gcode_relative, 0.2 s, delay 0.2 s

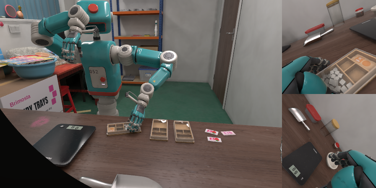R 349 37 286, 0 0 -100, 100 0 0, 63, tips 10 -8 81, 14 69 82, 3 70 83, -8 70 80, -19 69 68. L 356 229 20, 25 -48 -84, -95 -27 -12, 63, tips 11 7 82, 14 -67 83, 2 -69 83, -8 -69 80, -18 -67 68. Camera 962 387 388, -92 -16 -35, -17 99 -1

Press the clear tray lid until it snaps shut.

T2 G91 G1 X-0.4 Y-0.2 Z4.6
